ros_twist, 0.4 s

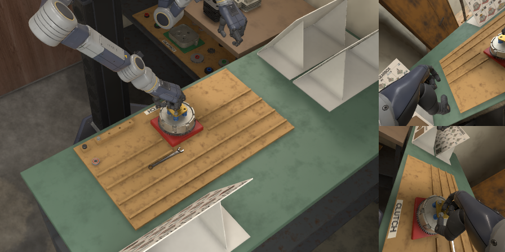R 426 -49 108, 2 2 -100, 49 87 3, 8, tips 18 30 106, 18 64 107, 7 43 74, -10 41 66, -21 39 59. L 362 259 202, 0 0 -100, -100 0 0, 24, tips 16 -20 106, 16 -74 108, 6 -44 74, -10 -40 66, -22 -39 59. Base. Camera 1306 -699 1303, -49 42 -76, 61 79 3

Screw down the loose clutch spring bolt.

right_twist: {linear: {x: -0.003, y: 0.004, z: 0.001}, angular: {x: 0.00, y: 0.00, z: 1.62}}
right_gripper: {position: 0.008}
right_thumb: {thumb_x: 0.000, thumb_y: 0.000, thumb_z: 0.000}
right_index: {index_x: 0.000, index_y: 0.000, index_z: 0.000}
right_middle: {middle_x: 0.000, middle_y: 0.000, middle_z: 0.000}
right_ring: {ring_x: 0.000, ring_y: 0.000, ring_z: 0.000}
right_little: {little_x: 0.000, little_y: 0.000, little_z: 0.000}
left_twist: {linear: {x: 0.000, y: 0.000, z: 0.000}, angular: {x: 0.00, y: 0.00, z: 0.00}}
left_gripper: {position: 0.024}
left_thumb: {thumb_x: 0.000, thumb_y: 0.000, thumb_z: 0.000}
left_index: {index_x: 0.000, index_y: 0.000, index_z: 0.000}
left_middle: {middle_x: 0.000, middle_y: 0.000, middle_z: 0.000}
left_ring: {ring_x: 0.000, ring_y: 0.000, ring_z: 0.000}
left_little: {little_x: 0.000, little_y: 0.000, little_z: 0.000}
cmd_vel: {linear: {x: 0.000, y: 0.000}, angular: {z: 0.000}}
